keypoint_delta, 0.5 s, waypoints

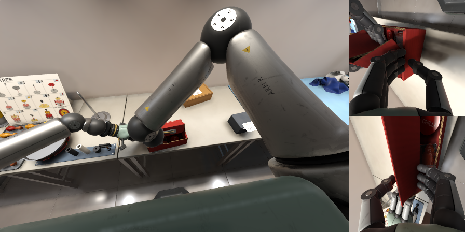R -103 533 308, -13 84 52, 19 54 -82, 46, tips 0 -33 145, 23 31 146, 0 31 147, -23 31 147. L -175 584 313, 69 70 17, -68 71 -15, 5, tips 0 12 145, 23 -11 147, 0 -11 147, -23 -10 147. Base. Head -9 52. Camera 666, 0 78 62, 100 0 0

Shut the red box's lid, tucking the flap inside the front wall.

R506507494502507489498491515t500507499i500498500m500498500r500498500 L501506500500499500494506499t500500500i500506498m500506498r500503499 B500500500 E501500
